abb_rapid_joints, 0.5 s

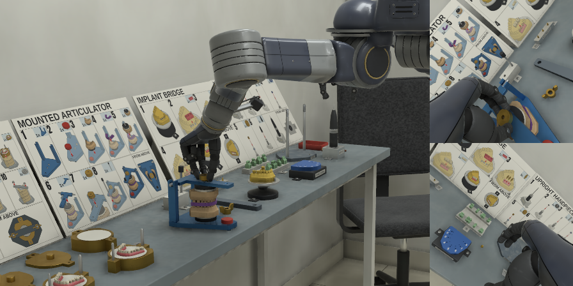R joints 98 68 -61 108 78 -86 -5, 385 -436 237, 0 0 -100, 100 9 0, 68, tips 15 5 124, 23 88 125, 6 88 125, -10 41 66, -21 40 59. L joints 64 93 -109 115 58 -42 45, 458 197 123, 0 1 -100, -93 37 0, 18, tips 15 -30 124, 25 -62 125, 7 -64 125, -10 -42 57, -22 -41 51. Torso joints 579. Base. Camera -436 1566 521, 52 -83 -19, -85 -53 -2
T_ROB_R: MoveAbsJ [98.3,67.5,-60.9,108.3,77.9,-86.0,-4.5], vmax, fine, tool0;
T_ROB_R: g_MoveTo 68.4;
T_ROB_R: Set_thumb [15.3,4.7,124.2];
T_ROB_R: Set_index [23.3,87.8,125.3];
T_ROB_R: Set_middle [6.1,88.4,125.4];
T_ROB_R: Set_ring [-9.8,40.5,65.8];
T_ROB_R: Set_little [-20.9,39.6,59.4];
T_ROB_L: MoveAbsJ [64.1,93.1,-108.6,115.2,57.7,-42.1,45.2], vmax, fine, tool0;
T_ROB_L: g_MoveTo 18.3;
T_ROB_L: Set_thumb [15.2,-29.9,123.5];
T_ROB_L: Set_index [24.9,-62.4,124.8];
T_ROB_L: Set_middle [6.6,-63.8,124.7];
T_ROB_L: Set_ring [-10.1,-41.8,56.6];
T_ROB_L: Set_little [-21.8,-41.4,50.9];
Set_torso [579.1];
Set_base [0.0,0.0,0.0];

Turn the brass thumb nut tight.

T_ROB_R: MoveAbsJ [98.3,67.4,-61.0,108.4,77.8,-85.9,-4.5], vmax, fine, tool0;
T_ROB_R: g_MoveTo 68.7;
T_ROB_R: Set_thumb [15.4,5.1,124.2];
T_ROB_R: Set_middle [6.0,88.6,125.4];
T_ROB_R: Set_little [-20.7,39.6,59.5];
T_ROB_L: MoveAbsJ [64.8,95.7,-110.6,104.9,101.5,-32.4,-17.5], vmax, fine, tool0;
T_ROB_L: g_MoveTo 3.5;
T_ROB_L: Set_thumb [18.6,-60.3,111.0];
T_ROB_L: Set_index [21.2,-46.8,119.0];
T_ROB_L: Set_middle [5.7,-48.0,117.8];
T_ROB_L: Set_ring [-10.6,-42.3,56.1];
T_ROB_L: Set_little [-21.5,-41.5,50.8];
Set_torso [580.4];
Set_base [-0.1,0.1,0.0];
